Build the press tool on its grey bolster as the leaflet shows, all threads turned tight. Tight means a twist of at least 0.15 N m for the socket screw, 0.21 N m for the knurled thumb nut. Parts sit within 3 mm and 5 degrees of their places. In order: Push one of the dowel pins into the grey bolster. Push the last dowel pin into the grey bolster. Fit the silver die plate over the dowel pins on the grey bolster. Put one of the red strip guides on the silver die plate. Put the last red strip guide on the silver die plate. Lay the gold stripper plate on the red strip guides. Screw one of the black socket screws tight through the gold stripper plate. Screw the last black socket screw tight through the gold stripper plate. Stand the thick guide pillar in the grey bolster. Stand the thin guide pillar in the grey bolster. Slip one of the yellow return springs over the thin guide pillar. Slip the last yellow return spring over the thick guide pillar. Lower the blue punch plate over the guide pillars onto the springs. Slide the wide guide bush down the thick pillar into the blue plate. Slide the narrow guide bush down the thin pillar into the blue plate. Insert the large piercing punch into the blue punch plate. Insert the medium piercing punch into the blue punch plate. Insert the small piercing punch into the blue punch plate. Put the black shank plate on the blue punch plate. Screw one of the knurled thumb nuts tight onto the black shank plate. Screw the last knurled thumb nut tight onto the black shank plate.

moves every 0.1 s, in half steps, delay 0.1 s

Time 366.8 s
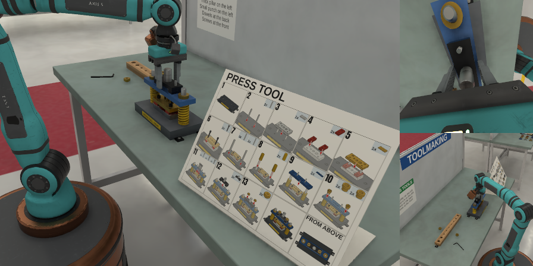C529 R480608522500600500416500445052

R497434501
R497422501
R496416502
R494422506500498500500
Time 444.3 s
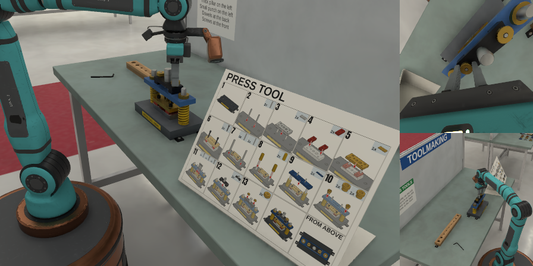C529 R486602512500600500507500600027

R500498498500644498500
R499498498500644500500
R499498498500644500500
R500498497500646500500
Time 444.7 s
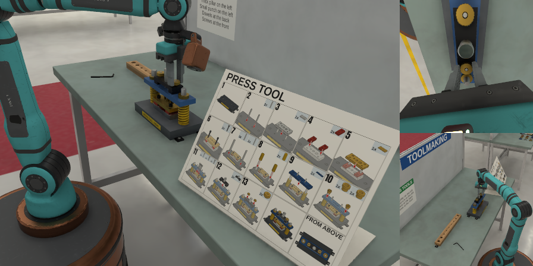C529 R486602512500600500577500564027

R499498497500646500500
R499498497500646500500
R498498498498644500500
R498498498498644500500
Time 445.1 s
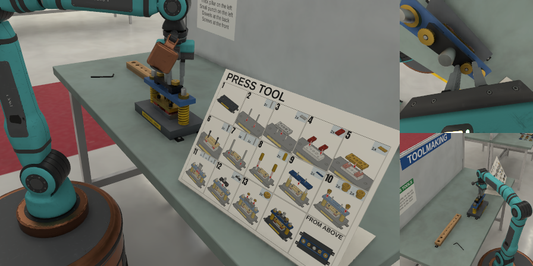C529 R487602512500600500599500489027

R498498498500644500500
R498498496500646500500
R498498497500646500500
R497498497500632500500
